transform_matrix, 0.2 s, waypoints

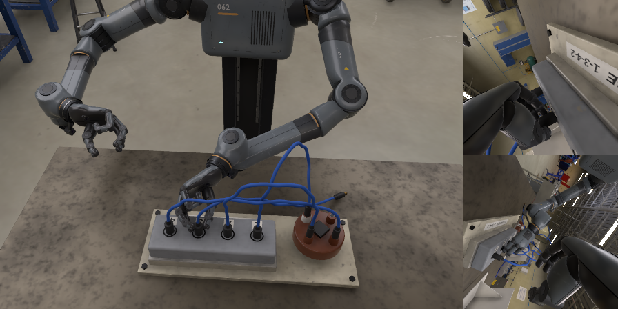R 572 -300 228, 89 43 -17, -42 90 10, 38, tips 17 20 124, 26 74 125, 6 74 125, -13 40 67. L 687 -62 114, 93 21 -31, -22 98 2, 18, tips 17 -30 123, 25 -65 125, 6 -63 125, -14 -42 56. Base. Camera 1186 77 856, -70 -8 -71, -11 99 0
right matrix: -0.192 -0.421 0.887 0.572 0.017 0.902 0.432 -0.300 -0.981 0.098 -0.166 0.228; gripper: 0.038; thumb: 0.017 0.020 0.124; index: 0.026 0.074 0.125; middle: 0.006 0.074 0.125; ring: -0.013 0.040 0.067
left matrix: -0.305 -0.216 0.928 0.687 -0.046 0.976 0.212 -0.062 -0.951 0.022 -0.308 0.114; gripper: 0.018; thumb: 0.017 -0.030 0.123; index: 0.025 -0.065 0.125; middle: 0.006 -0.063 0.125; ring: -0.014 -0.042 0.056
base: 0.000 0.000 0.000

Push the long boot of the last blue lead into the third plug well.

right matrix: -0.192 -0.421 0.887 0.572 0.017 0.902 0.431 -0.300 -0.981 0.098 -0.166 0.228; ring: -0.013 0.040 0.066
left matrix: -0.314 -0.207 0.927 0.654 -0.044 0.978 0.204 -0.067 -0.949 0.023 -0.316 0.124; gripper: 0.021; thumb: 0.017 -0.028 0.123; index: 0.025 -0.067 0.125; middle: 0.006 -0.066 0.125; ring: -0.013 -0.042 0.056
